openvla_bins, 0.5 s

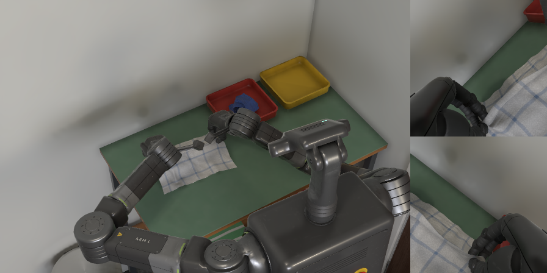R 38 7 2003, -4 57 82, -48 -73 49, 0, tips 16 42 123, 23 54 125, 6 51 124, -10 43 56, -22 42 51. L -131 73 1948, -3 57 82, 30 79 -54, 0, tips 14 -40 123, 23 -52 125, 6 -52 124, -10 -43 56, -22 -41 51. Base. Camera 1588, -1 -65 -76

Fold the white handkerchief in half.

137 108 97 144 121 135 0 128 128 128 128 128 128 128 128 128 128 128 128 128 128 128 137 108 98 145 124 132 0 128 128 128 128 128 128 128 128 128 128 128 128 128 128 128 128 128 128
